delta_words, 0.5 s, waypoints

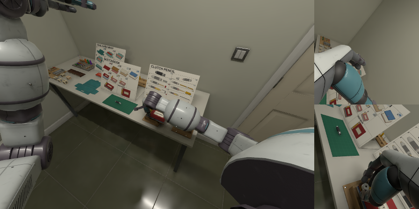R -68 667 565, 3 100 1, -26 0 96, 18, tips 21 39 153, 34 77 154, 9 77 153. L -276 57 550, 59 30 75, 79 -4 -61, 119, tips 21 14 152, 30 -130 154, 6 -130 154. Base. Head -22 46. Camera 749, 0 72 69, 100 0 0

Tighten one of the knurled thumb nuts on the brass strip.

R right 1 up 1 away 1 tipnear 1 ccw 52 tipleft 1 open 4t500498500i500502500m500501501 L right 0 B500500500 E500500
